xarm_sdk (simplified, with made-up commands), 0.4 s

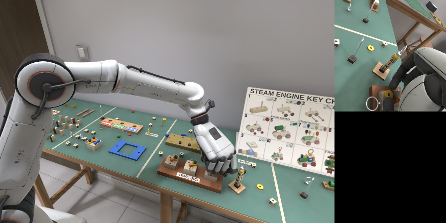R 388 -527 42, 0 0 -100, -61 -79 0, 8, tips 24 46 155, 25 86 157, 9 64 90, -14 61 80, -31 59 73. Camera -124 -455 530, 87 19 -45, 23 -97 2
arm.set_servo_cartesian([388.4, -526.8, 42.3, 179.9, -0.2, -37.5])
arm.set_gripper_position(51)
arm.move_thumb(24.4, 45.7, 154.8)
arm.move_index(25.3, 86.4, 156.6)
arm.move_middle(9.3, 64.0, 89.8)
arm.move_ring(-14.3, 61.0, 79.9)
arm.move_little(-31.3, 59.4, 72.9)

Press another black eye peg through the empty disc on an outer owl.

arm.set_servo_cartesian([396.1, -520.5, 60.8, 180.2, 1.7, -32.6])
arm.set_gripper_position(54)
arm.move_thumb(24.5, 45.4, 154.8)
arm.move_index(24.9, 88.6, 156.6)
arm.move_middle(8.8, 62.0, 103.4)
arm.move_ring(-14.2, 55.8, 89.4)
arm.move_little(-29.6, 55.3, 80.7)
